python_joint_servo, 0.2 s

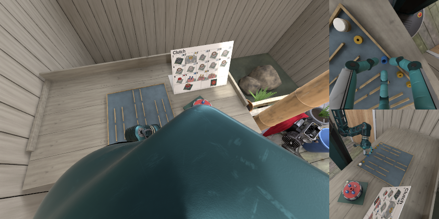R joints 28 -16 133 -41 -106 -114, 223 -156 54, 0 0 -100, 35 94 0, 30, tips 0 -24 152, 20 12 152, -20 12 152. Torso joints 721. Base. Head -53 63. Camera 68 -50 776, 28 -36 -89, -79 -61 0
arm.servo_j([0.496, -0.275, 2.315, -0.720, -1.842, -1.986])
arm.gripper.move(0.030)
arm.move_thumb(0.000, -0.024, 0.152)
arm.move_index(0.020, 0.012, 0.152)
arm.move_middle(-0.020, 0.012, 0.152)
torso.move(0.721)
base.move(0.000, 0.000, 0.000)
head.move(-0.918, 1.097)

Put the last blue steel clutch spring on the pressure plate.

arm.servo_j([0.497, -0.291, 2.260, -0.708, -1.788, -1.937])
arm.move_thumb(0.000, -0.023, 0.152)
base.move(0.000, 0.000, -0.001)
head.move(-0.916, 1.097)
